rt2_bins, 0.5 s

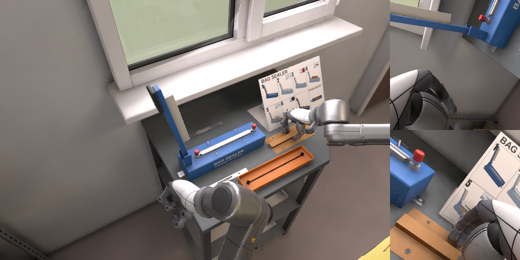R 549 -399 739, 3 0 -100, 100 -4 3, 30, tips 15 27 134, 25 74 135, 7 73 135, -11 44 71. L 450 170 872, 10 57 -82, -100 7 -7, 9, tips 17 -33 122, 19 -69 123, 6 -47 80, -11 -44 71. Base. Camera 152 238 1506, 60 -32 -73, -52 -85 -5

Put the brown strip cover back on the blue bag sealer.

0 128 128 126 128 128 128 193 128 131 128 128 125 128 128 125 128 128 128 128 128 128 128 128 128 128 234 128 128 128 128 128 128 128 128 128 128 128 128 128 128 128
